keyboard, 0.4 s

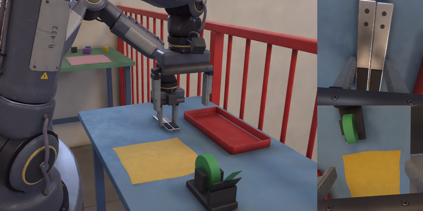R 54 250 722, 0 100 0, -94 0 -34, 110. L 32 456 1104, 0 100 0, 93 0 38, 43. Base. Camera 474, 0 34 94, 100 0 0

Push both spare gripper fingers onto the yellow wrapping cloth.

R> a25 f26 w5 x40 L> d8 r27 s23 x39
